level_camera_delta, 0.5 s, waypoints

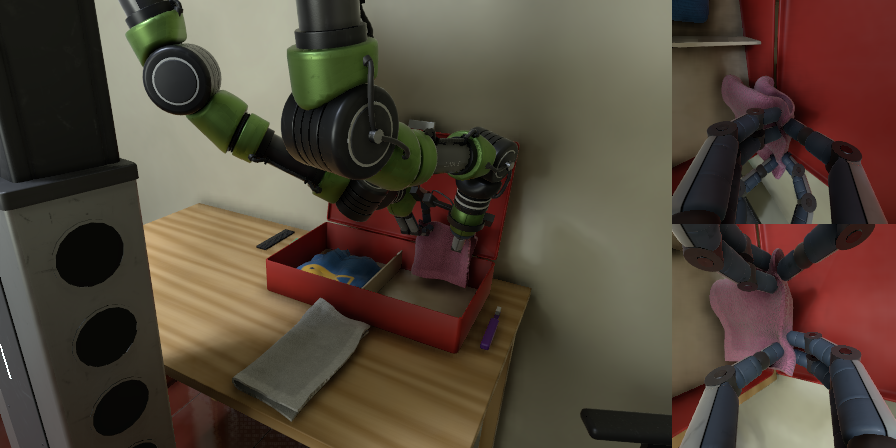R 265 382 884, 17 63 76, 33 -76 56, 3, tips 0 -8 141, 12 11 146, -12 13 146. L 197 380 924, 54 71 45, 38 -68 63, 0, tips 0 8 142, 12 -11 145, -12 -9 145. Base. Camera 527, 1 39 92, 100 -2 0

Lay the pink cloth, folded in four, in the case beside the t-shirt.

R467543447497500502497t500516492i500485493m500483493 L467545448500500500499t500483491i500516493m500514494 B500500500
